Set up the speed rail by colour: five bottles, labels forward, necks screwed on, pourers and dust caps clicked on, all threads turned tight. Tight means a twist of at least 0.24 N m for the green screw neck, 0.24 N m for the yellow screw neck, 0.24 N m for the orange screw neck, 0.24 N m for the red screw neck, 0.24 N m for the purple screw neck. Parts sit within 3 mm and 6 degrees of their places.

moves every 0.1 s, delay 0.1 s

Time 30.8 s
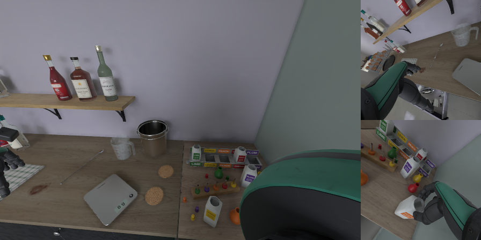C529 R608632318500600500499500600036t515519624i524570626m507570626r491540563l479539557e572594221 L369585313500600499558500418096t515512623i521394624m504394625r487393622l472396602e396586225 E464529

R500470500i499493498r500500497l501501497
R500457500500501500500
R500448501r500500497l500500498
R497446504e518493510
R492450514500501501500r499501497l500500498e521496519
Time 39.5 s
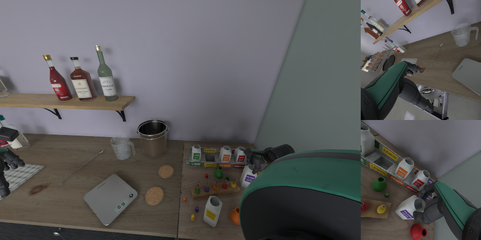C529 R585632362500600500516500599036t515520625i524571625m506571625r490540563l479539557e597585254 L369585313500600499558500418096t515512623i521394624m504394625r487393622l472396602e396586225 E464529

R500467501500496500500i500495499r500500497l501500497e502497502
R502454503500494500500r500500497e501499507
R509451512500493500500t501510498r500500497l500500498
R518457523500493500500t501511498i499495499r500501497l500500498
R527470535500492500500t501512498m500493498l500501498
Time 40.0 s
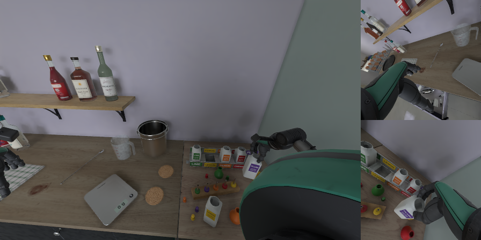C529 R589612367500600500506500600036t516520624i524570625m506570625r491540558l479539554e599582261 L369586313500600499558500418096t515512623i521394624m504394625r487393622l472396602e396586226 E464529

R532481542500492500500
R534487546500493500500i499494499r499501499l500501499
R533489544500493500500
R528500536500494500500
R521513526501495500500r500502499l500501499
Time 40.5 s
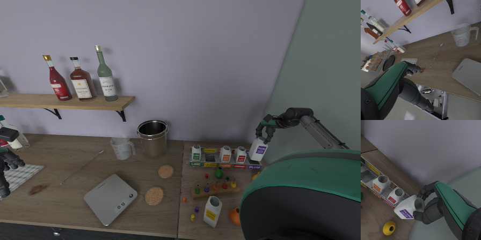C529 R605605388500600499492501600036t516520624i524570625m506570625r490541557l479541552e601572282 L369586313500600499558500418096t515512623i521394624m504394625r487393622l472396602e396586225 E464529

R512527514501495499500e497497512
R505535505501495499500e498502504
R501530500
R500518499501499500500
R499507499
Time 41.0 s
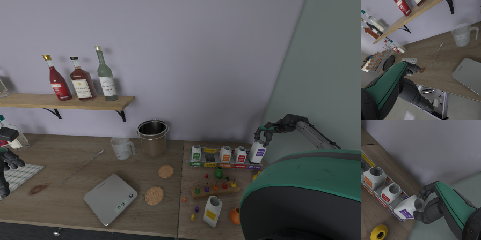C529 R608618392500600500486500599036t516520624i524570625m506570625r490543556l478542551e599572286 L369585313500600499558500418096t515512623i521394624m504394625r487393622l472396602e396586225 E464529

hold
R500500500
hold
R500500500
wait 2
R500500499
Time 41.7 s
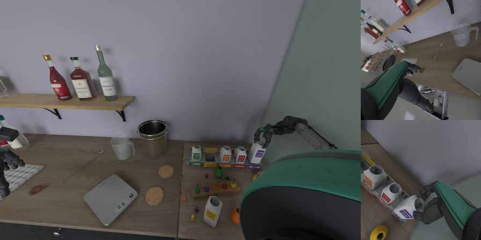C529 R608619392500600500486500599036t516520624i524570625m506570625r490543556l478542551e599573286 L369585313500600499558500418096t515512623i521394624m504394625r487393622l472396602e396586225 E464529

hold
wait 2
R500501501500499499500
R499503503500499497500
R499505505501499496500
R499505506501499496500
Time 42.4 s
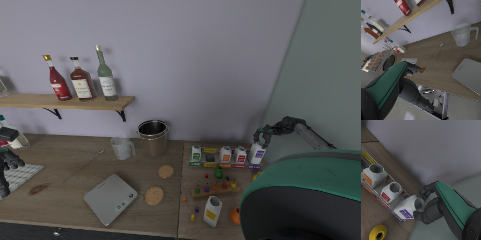C529 R608620393503600501485500599036t516520624i524570625m506570625r490543556l478542551e599573286 L369585313500600499558500418096t515512623i521394624m504394625r487393622l472396602e396586225 E464529

R499506504501499497500
R500506502
R500509500
R500509500
R500509500
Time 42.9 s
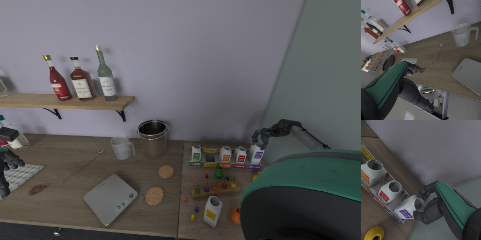C529 R608624394506600502484499599036t516520624i524570625m506570625r490543556l478542551e599573287 L369585313500600499558500418096t515512623i521394624m504394625r487393622l472396602e396586225 E464529

R500508500
R500505500
hold
hold
hold
R500502499
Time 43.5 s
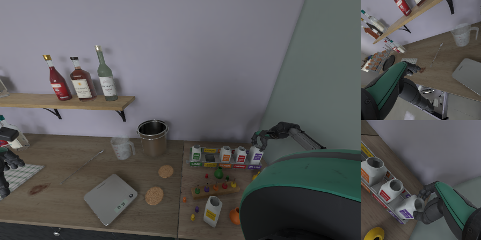C529 R608627394506600502484499599036t516520624i524570625m506570625r490543556l478542551e598574287 L369585313500600499558500418096t515512623i521394624m504394625r487393622l472396602e396586225 E464529

R500505499
R500509500
R500511500
R500510500
R500508499t500509499i499496500m500495499
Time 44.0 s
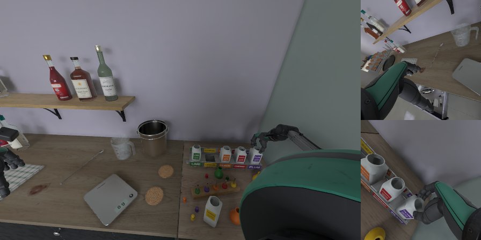C529 R608631394506600502484499599036t516520624i524570625m506570625r490543556l478542551e597575288 L369585313500600499558500418096t515512623i521394624m504394625r487393622l472396602e396586225 E464529

Rt500503500i500499500m500498500
R500500500t500499500i500501500m500501500
Rt500499500m500502500
R500498500t500498500i500502500m500502500
R500492500t500498500i500502500m500503500
R499485500500499500500t500495500i500507500m500507500r500499501l500499501
